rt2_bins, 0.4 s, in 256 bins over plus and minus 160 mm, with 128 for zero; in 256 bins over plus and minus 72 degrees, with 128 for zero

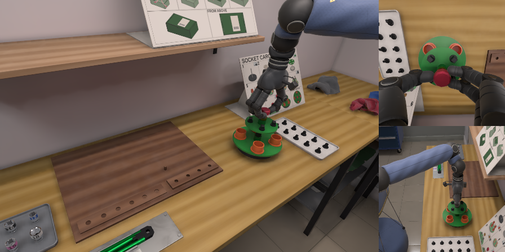R 756 -286 155, 0 0 -100, 0 100 0, 26, tips 0 -27 158, 15 20 160, -15 23 160. Base. Camera 262 327 574, 71 -43 -55, -48 -87 6

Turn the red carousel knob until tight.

0 128 128 128 128 128 56 237 128 128 128 128 128 128 128 128 128 128 128 128
